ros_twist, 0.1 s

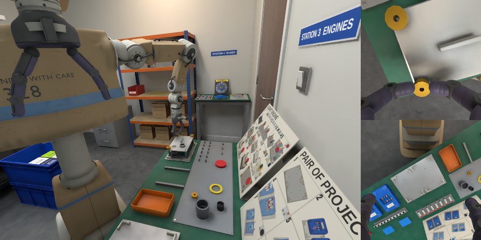R 284 10 1228, 0 0 -100, 0 100 0, 126, tips 0 -74 146, 0 74 147. L -60 557 846, 0 0 -100, 31 -95 0, 17, tips 0 18 130, 0 -15 131. Base. Camera 674 -28 1287, -72 60 -34, 66 75 -7

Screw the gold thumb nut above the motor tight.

right_twist: {linear: {x: 0.000, y: 0.000, z: 0.000}, angular: {x: 0.00, y: 0.00, z: 0.00}}
right_gripper: {position: 0.126}
right_thumb: {thumb_x: 0.000, thumb_y: 0.000, thumb_z: 0.000}
right_index: {index_x: 0.000, index_y: 0.000, index_z: 0.000}
left_twist: {linear: {x: -0.002, y: 0.008, z: 0.000}, angular: {x: 0.00, y: 0.02, z: 1.95}}
left_gripper: {position: 0.022}
left_thumb: {thumb_x: 0.000, thumb_y: 0.021, thumb_z: 0.001}
left_index: {index_x: 0.000, index_y: -0.019, index_z: 0.000}
cmd_vel: {linear: {x: 0.000, y: 0.000}, angular: {z: 0.00}}
